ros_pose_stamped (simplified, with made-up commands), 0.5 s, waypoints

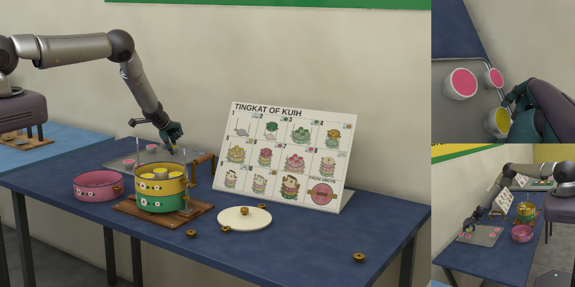R 760 16 31, 26 -16 -95, 84 52 14, 32, tips 15 14 124, 15 80 126, 6 43 74, -10 40 66, -22 39 60. Base. Camera -695 -1316 659, 76 58 -30, 61 -79 -1
pose: {position: {x: 0.7600, y: 0.0159, z: 0.0311}, orientation: {x: 0.491, y: 0.858, z: -0.008, w: 0.154}}
gripper: {position: 0.0321}
thumb: {thumb_x: 0.0148, thumb_y: 0.0144, thumb_z: 0.1242}
index: {index_x: 0.0155, index_y: 0.0798, index_z: 0.1259}
middle: {middle_x: 0.0063, middle_y: 0.0432, middle_z: 0.0738}
ring: {ring_x: -0.0099, ring_y: 0.0401, ring_z: 0.0657}
little: {little_x: -0.0218, little_y: 0.0389, little_z: 0.0596}
base: {forward: 0.0000, left: 0.0000, turn_left: 0.000}

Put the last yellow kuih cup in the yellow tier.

pose: {position: {x: 0.7602, y: 0.0160, z: 0.0314}, orientation: {x: 0.491, y: 0.858, z: -0.008, w: 0.154}}
gripper: {position: 0.0217}
thumb: {thumb_x: 0.0150, thumb_y: 0.0201, thumb_z: 0.1244}
index: {index_x: 0.0149, index_y: 0.0723, index_z: 0.1254}
middle: {middle_x: 0.0063, middle_y: 0.0434, middle_z: 0.0735}
ring: {ring_x: -0.0100, ring_y: 0.0400, ring_z: 0.0653}
little: {little_x: -0.0216, little_y: 0.0388, little_z: 0.0596}
